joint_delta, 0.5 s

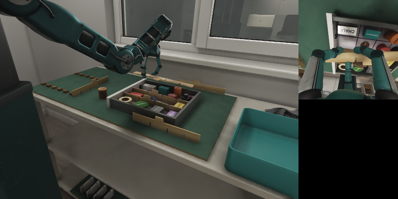R joints 36 49 72 44 -110 124, 541 -240 119, -6 9 -99, -75 -67 -1, 38, tips 0 -24 151, 21 12 151, -29 17 153. Torso joints 568. Base. Camera -342 -352 407, 89 10 -43, 12 -99 1

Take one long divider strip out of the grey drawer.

R392522448381601588485t499504499i491502498m518491493 B500500500
